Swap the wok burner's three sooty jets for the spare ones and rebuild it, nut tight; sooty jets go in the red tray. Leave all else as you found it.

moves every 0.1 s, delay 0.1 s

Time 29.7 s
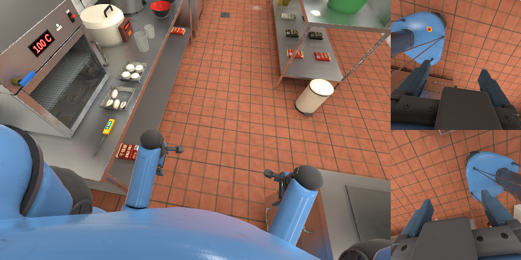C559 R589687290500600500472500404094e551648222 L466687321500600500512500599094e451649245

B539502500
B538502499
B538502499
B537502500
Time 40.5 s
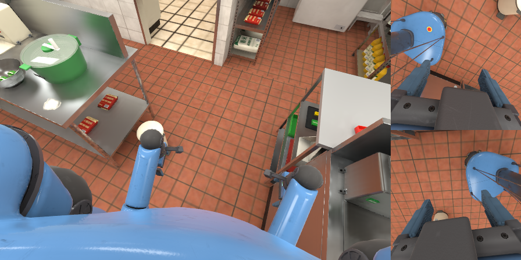C559 R589687290500600500472500404094e551648223 L466687321500600500512500599094e451649246

B517502495
B519502495
B520502495
B521503494
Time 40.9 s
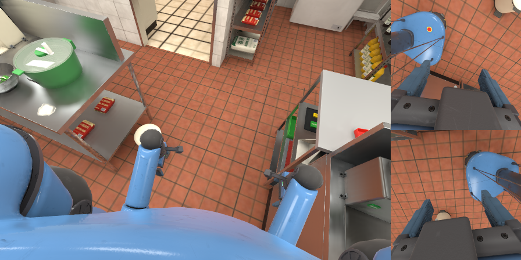C559 R589687290500600500472500404094e551648222 L466687321500600500512500599094e451649246

B523503494
B524503493
B525503493
B526503493
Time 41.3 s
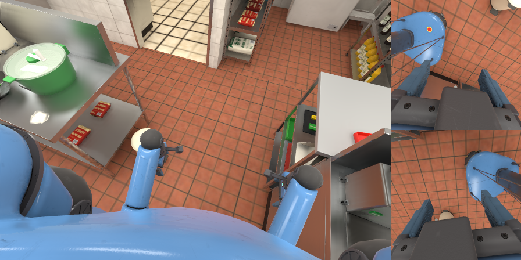C559 R589687290500600500472500404094e551648222 L466687321500600500512500599094e451649246

B528503493
B529503492
B530504491
B531504491
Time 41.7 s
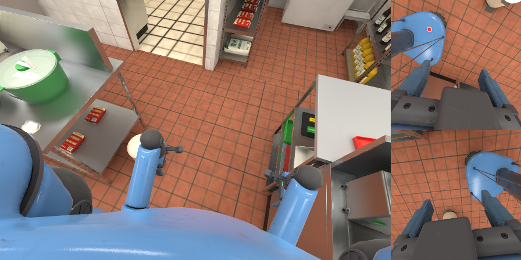C559 R589687290500600500472500404094e551648222 L466687321500600500512500599094e451649246

B532504491
B533504491
B534504491
B536504491
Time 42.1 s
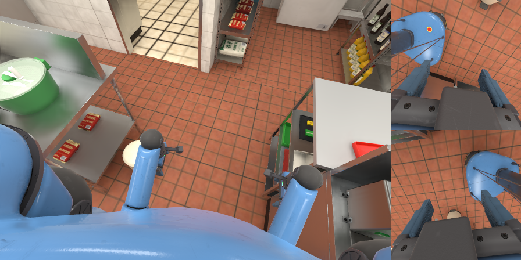C559 R589687290500600500472500404094e551648222 L466687321500600500512500599094e451649246

B536504490
B537504490
B538504490
B538505490
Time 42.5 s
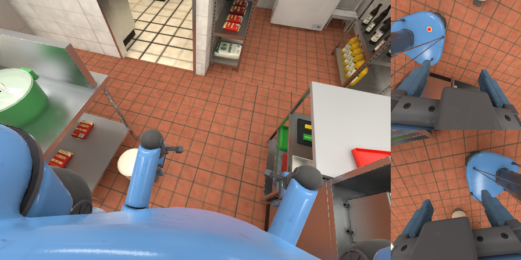C559 R589687290500600500472500404094e551648222 L466687321500600500512500599094e451649246

B539505489
B540505489
B541504489
B541505488
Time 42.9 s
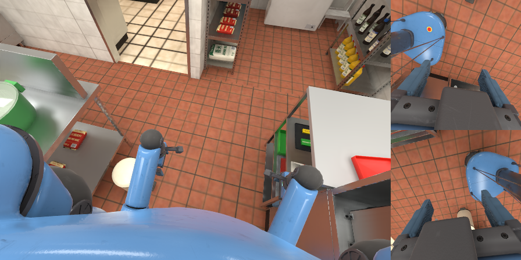C559 R589687290500600500472500404094e551648222 L466687321500600500512500599094e451649246

B542505488
B543505488
B543505489
B543505488
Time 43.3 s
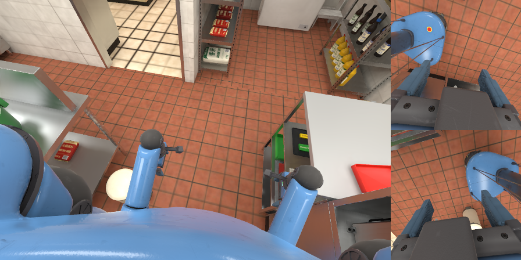C559 R589687290500600500472500404094e551648222 L466687321500600500512500599094e451649246

B544505488
B544505488
B544505488
B544505488
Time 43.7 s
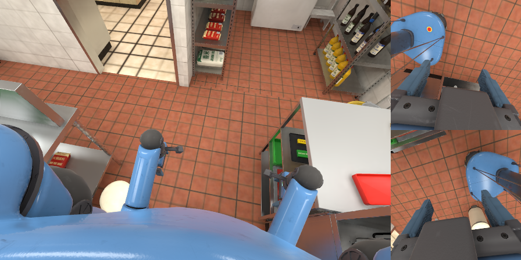C559 R589687290500600500472500404094e551648222 L466687321500600500512500599094e451649246

B545505488
B545505488
B545505487
B545505487
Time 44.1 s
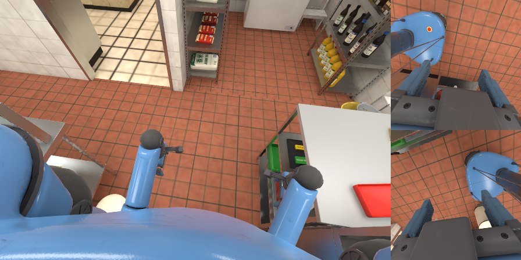C559 R589687290500600500472500404094e551648222 L466687321500600500512500599094e451649246

B545505488
B545505488
B545505488
B545505488
